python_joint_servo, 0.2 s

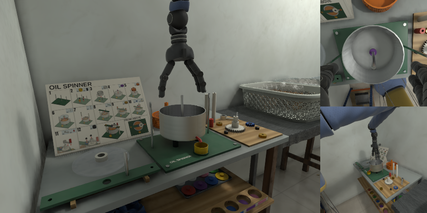R joints 109 26 -116 99 -71 18 -76, 767 -94 229, -7 2 -100, -53 -85 2, 148, tips 0 -84 179, 15 86 179, -15 86 179. Torso joints 738. Base. Camera 348 505 353, 65 -72 -25, -75 -66 -4
arm.servo_j([1.900, 0.450, -2.017, 1.733, -1.235, 0.315, -1.324])
arm.gripper.move(0.148)
arm.move_thumb(0.000, -0.084, 0.179)
arm.move_index(0.015, 0.086, 0.179)
arm.move_middle(-0.015, 0.086, 0.179)
torso.move(0.738)
base.move(0.000, 0.000, 0.000)

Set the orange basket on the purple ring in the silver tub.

arm.gripper.move(0.152)
arm.move_thumb(0.000, -0.092, 0.177)
arm.move_index(0.015, 0.091, 0.178)
arm.move_middle(-0.015, 0.090, 0.178)
